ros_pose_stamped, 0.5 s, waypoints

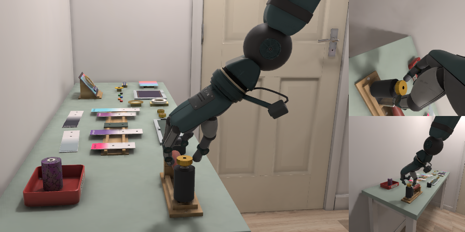R 502 -265 900, -3 -38 -93, 100 -6 0, 21, tips 15 22 124, 15 72 125, 6 43 74. Base. Camera 784 318 1147, -40 -88 -26, -91 41 1
pose: {position: {x: 0.5016, y: -0.2650, z: 0.8998}, orientation: {x: 0.716, y: 0.672, z: -0.140, w: 0.130}}
gripper: {position: 0.0206}
thumb: {thumb_x: 0.0149, thumb_y: 0.0219, thumb_z: 0.1245}
index: {index_x: 0.0153, index_y: 0.0715, index_z: 0.1252}
middle: {middle_x: 0.0060, middle_y: 0.0434, middle_z: 0.0737}
base: {forward: 0.0000, left: 0.0000, turn_left: 0.000}

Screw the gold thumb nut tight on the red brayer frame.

pose: {position: {x: 0.4883, y: -0.2692, z: 0.9550}, orientation: {x: 0.661, y: 0.721, z: -0.205, w: 0.034}}
gripper: {position: 0.0651}
thumb: {thumb_x: 0.0149, thumb_y: -0.0078, thumb_z: 0.1245}
index: {index_x: 0.0153, index_y: 0.1014, index_z: 0.1253}
middle: {middle_x: 0.0060, middle_y: 0.0436, middle_z: 0.0746}
base: {forward: 0.0001, left: 0.0000, turn_left: 0.000}
